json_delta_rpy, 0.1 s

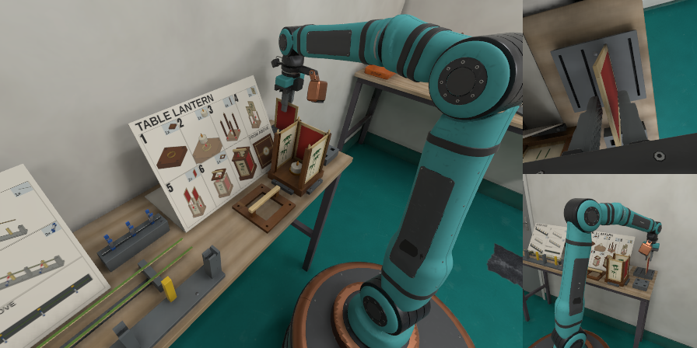R 682 -166 910, 0 0 -100, 14 -99 0, 20. Base. Camera 82 524 1372, 54 -53 -66, -66 -75 6

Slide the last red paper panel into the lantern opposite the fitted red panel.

{"arm": {"position": {"x": 0.1, "y": 0.0, "z": 0.3}, "grip": 0.00}}
